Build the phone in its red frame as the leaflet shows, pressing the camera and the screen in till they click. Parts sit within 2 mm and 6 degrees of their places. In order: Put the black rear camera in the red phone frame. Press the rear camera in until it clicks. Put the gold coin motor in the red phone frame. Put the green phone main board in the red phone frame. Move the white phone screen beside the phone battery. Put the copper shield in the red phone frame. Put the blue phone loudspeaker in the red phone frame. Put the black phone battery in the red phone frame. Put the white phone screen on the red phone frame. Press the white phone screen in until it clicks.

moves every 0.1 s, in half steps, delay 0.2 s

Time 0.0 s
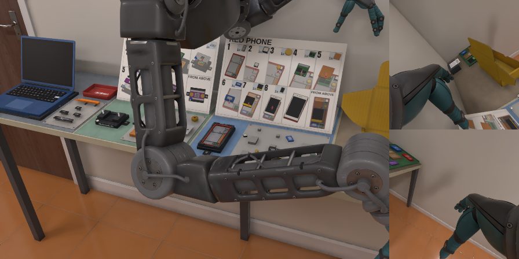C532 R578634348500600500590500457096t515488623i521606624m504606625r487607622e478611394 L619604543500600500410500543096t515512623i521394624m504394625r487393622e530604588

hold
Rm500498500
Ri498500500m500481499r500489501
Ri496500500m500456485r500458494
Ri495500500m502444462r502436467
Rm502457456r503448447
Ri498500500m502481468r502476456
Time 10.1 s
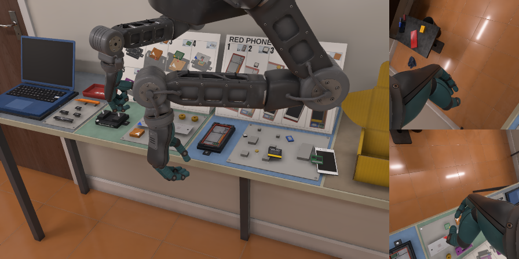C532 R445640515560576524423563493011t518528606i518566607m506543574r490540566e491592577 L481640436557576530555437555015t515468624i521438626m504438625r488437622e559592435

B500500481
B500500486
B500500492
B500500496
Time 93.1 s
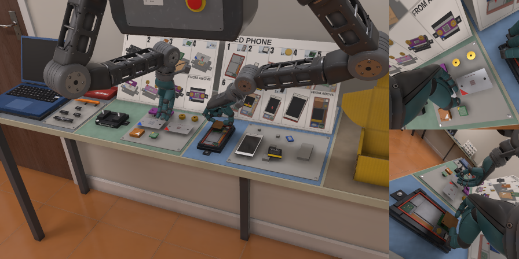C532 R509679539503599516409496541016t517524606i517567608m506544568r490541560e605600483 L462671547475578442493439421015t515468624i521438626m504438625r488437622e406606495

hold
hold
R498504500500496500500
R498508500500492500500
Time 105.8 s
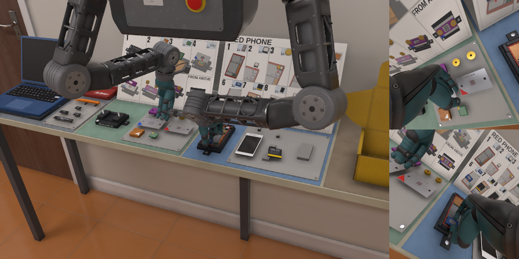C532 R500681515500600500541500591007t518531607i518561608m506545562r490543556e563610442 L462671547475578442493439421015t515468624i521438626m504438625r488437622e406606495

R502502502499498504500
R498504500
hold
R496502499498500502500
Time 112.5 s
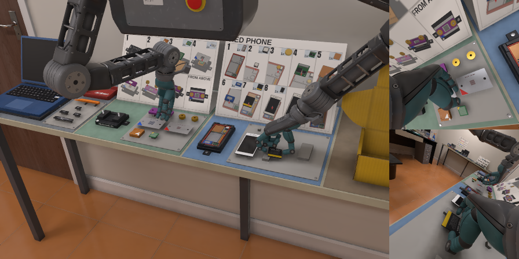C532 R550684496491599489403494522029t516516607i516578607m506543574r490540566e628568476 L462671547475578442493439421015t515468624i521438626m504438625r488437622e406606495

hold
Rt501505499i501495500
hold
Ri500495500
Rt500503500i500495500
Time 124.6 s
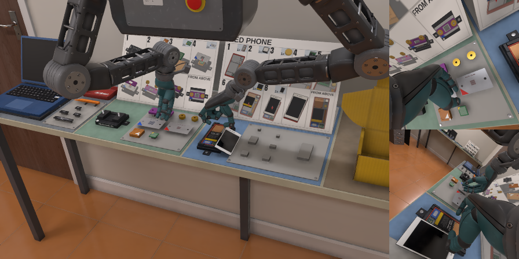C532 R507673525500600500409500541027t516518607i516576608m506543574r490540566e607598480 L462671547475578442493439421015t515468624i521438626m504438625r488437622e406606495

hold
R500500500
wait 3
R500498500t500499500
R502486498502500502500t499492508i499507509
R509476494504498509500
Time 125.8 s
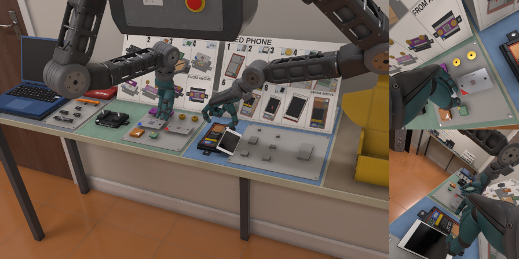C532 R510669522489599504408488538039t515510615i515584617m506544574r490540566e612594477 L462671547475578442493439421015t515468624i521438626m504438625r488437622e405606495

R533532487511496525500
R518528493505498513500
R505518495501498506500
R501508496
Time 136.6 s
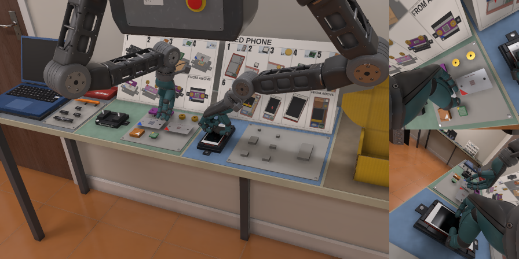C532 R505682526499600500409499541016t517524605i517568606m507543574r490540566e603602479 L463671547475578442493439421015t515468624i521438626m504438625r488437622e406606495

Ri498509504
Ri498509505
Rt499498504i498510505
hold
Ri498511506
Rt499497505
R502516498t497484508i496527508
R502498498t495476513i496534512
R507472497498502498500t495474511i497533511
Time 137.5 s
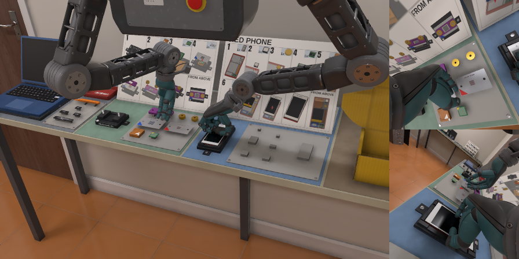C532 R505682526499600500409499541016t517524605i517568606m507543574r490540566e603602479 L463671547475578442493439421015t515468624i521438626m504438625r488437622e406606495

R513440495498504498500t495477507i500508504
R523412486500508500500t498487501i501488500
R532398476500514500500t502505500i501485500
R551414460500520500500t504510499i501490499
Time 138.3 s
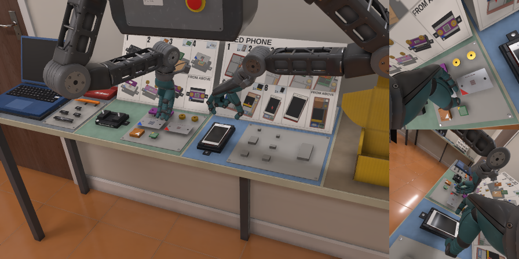C532 R515658519500600500416500554043t514506617i515586618m507543574r490540566e614590465 L462671547475578442493439421015t515468624i521438626m504438625r488437622e405606495

R515514489
hold
hold
hold
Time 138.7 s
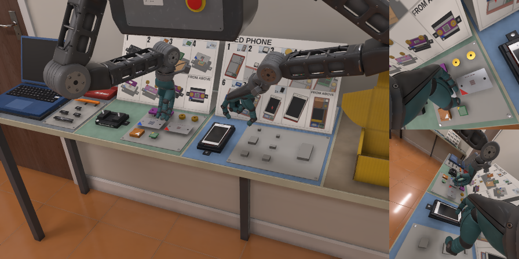C532 R524660512499600499422500563041t515508617i515585618m507543574r490540566e618582455 L462671547475578442493439421015t515468624i521438626m504438625r488437622e405606495

hold
hold
hold
hold
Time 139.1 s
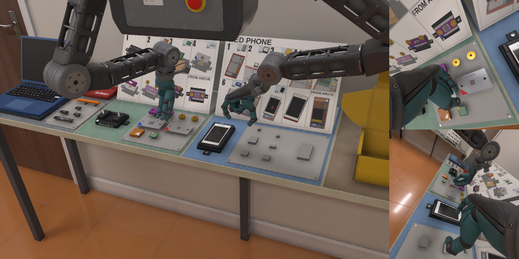C532 R524660512500600499422500563041t515508617i515585618m507543574r490540566e618582455 L462671547475578442493439421015t515468624i521438626m504438625r488437622e406606495

hold
hold
hold
hold
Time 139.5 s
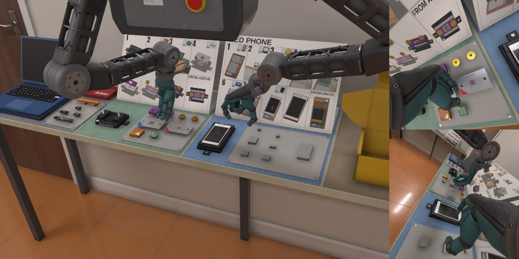C532 R524660512500600499422500563041t515508617i515585618m507543574r490540566e617582455 L462671547475578442493439421015t515468624i521438626m504438625r488437622e406606495

done
